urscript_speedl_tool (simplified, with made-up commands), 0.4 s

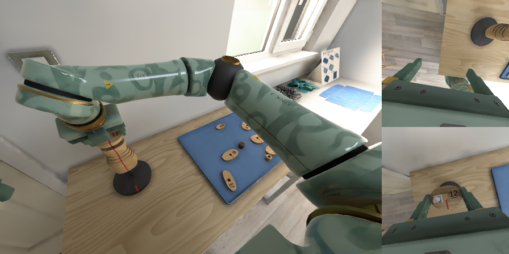R -242 269 258, -26 88 40, 84 0 54, 71. L -364 221 55, 0 100 0, 88 0 47, 110. Base. Head -28 42. Camera 519, 0 67 74, 100 0 0

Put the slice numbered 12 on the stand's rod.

right: speedl(in_tool([-0.015, 0.002, 0.027, -0.01, 0.00, 0.00]), a=5)
right: rq_move(65)
left: speedl(in_tool([0.000, 0.000, 0.000, 0.00, 0.00, 0.00]), a=5)
left: rq_move(0)
set_base([0.000, 0.000, 0.000])
set_head([0.00, 0.00])
